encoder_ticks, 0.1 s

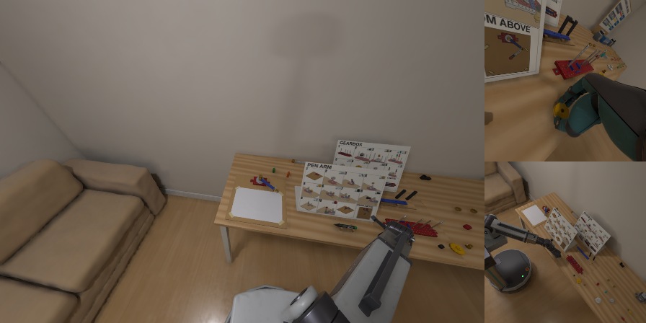R joints 47 73 72 -13 -38 21, 477 -476 27, 0 0 -100, 49 -87 0, 27, tips 15 23 122, 24 64 123, 7 65 123, -8 29 69, -16 30 59. Torso joints 687. Base. Camera 35 182 872, 72 12 -68, 16 -99 0
2583,2880,72,1898,1619,2291,27,15,23,122,24,64,123,7,65,123,-8,29,69,-16,30,59,687,0,0,2048

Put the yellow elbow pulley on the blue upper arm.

2555,2912,64,1859,1567,2330,12,17,35,119,23,59,122,6,59,121,-8,29,65,-16,31,57,687,0,0,2048
